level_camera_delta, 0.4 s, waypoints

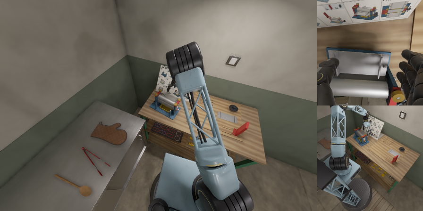R 177 742 736, -1 100 -1, 84 0 -54, 142, tips 0 -85 176, 30 80 178, 0 80 178, -30 80 178. Base. Head 17 52. Camera 1766, 1 79 62, 100 -1 0

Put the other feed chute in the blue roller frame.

R639508453500494499507t500498500i500505500m500505500r500505500 B500500500 E499500
